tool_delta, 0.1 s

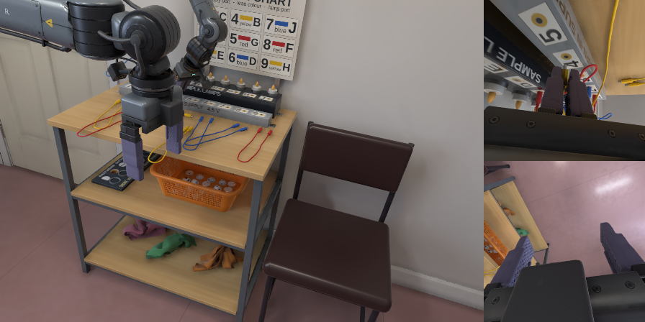R -120 331 528, 0 100 0, -45 0 -89, 94. L -186 482 1289, -36 81 46, -79 0 -61, 11. Base. Camera 564, 5 52 85, 100 -9 0

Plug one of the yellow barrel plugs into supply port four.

R500500500 L505499507498500501489 B500500500
